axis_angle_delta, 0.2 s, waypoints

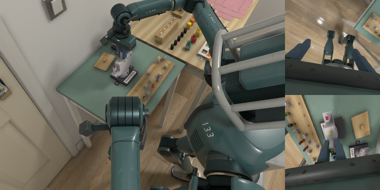R 471 -298 157, 0 0 -100, 95 -31 0, 15. L 317 155 311, 0 0 -100, 0 -100 0, 110. Base. Camera 259 336 877, 9 -53 -84, -97 -25 5

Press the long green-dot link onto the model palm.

right position: 0.0 0.0 0.5; rotation: -0.70 -0.71 0.00 0.5; gripper: 3.0
left position: -0.1 0.0 0.0
base: 0.0 0.0 0.0
